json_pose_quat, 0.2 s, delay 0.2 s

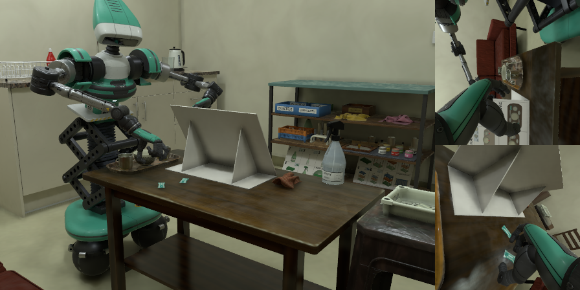R 660 -252 690, 16 -9 -98, 74 67 6, 31, tips 16 14 113, 16 76 108, 6 44 75, -10 40 66, -21 39 59. L 529 166 761, 56 -37 -74, 56 83 0, 70, tips 15 -4 125, 24 -89 126, 6 -89 126, -10 -40 66, -22 -39 59. Base. Camera 1784 -1238 1092, -62 75 -22, 77 63 0
{"right": {"position": [0.660, -0.252, 0.690], "rotation": [0.091, 0.405, 0.910, -0.009], "gripper": 0.031, "thumb": [0.016, 0.014, 0.113], "index": [0.016, 0.076, 0.108], "middle": [0.006, 0.044, 0.075], "ring": [-0.010, 0.040, 0.066], "little": [-0.021, 0.039, 0.059]}, "left": {"position": [0.529, 0.166, 0.761], "rotation": [0.343, 0.275, 0.892, -0.103], "gripper": 0.070, "thumb": [0.015, -0.004, 0.125], "index": [0.024, -0.089, 0.126], "middle": [0.006, -0.089, 0.126], "ring": [-0.010, -0.040, 0.066], "little": [-0.022, -0.039, 0.059]}, "base": [0.000, 0.000, 0.000]}

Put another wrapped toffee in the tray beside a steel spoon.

{"right": {"position": [0.709, -0.275, 0.670], "rotation": [0.081, 0.385, 0.919, -0.030], "gripper": 0.026, "thumb": [0.016, 0.018, 0.108], "index": [0.016, 0.072, 0.107], "middle": [0.006, 0.044, 0.074], "ring": [-0.011, 0.040, 0.066], "little": [-0.021, 0.040, 0.059]}, "left": {"index": [0.024, -0.090, 0.126], "ring": [-0.010, -0.040, 0.065], "little": [-0.021, -0.039, 0.059]}}
